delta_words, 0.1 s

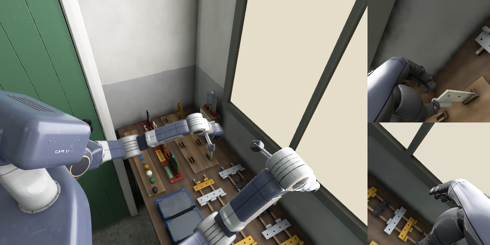R 301 579 354, 0 100 0, 83 0 55, 96, tips 15 -12 123, 21 106 124, 4 106 125, -13 107 122, -28 104 102. L 131 761 740, -11 94 33, -90 4 -42, 21, tips 15 -29 124, 23 -65 126, 6 -64 125, -10 -40 66, -21 -39 59. Base. Camera 1749, 0 66 75, 100 0 0

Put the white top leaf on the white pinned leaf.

R right 0 L down 3 tipaway 0 close 1t500500500m500501500r500500500l500500500
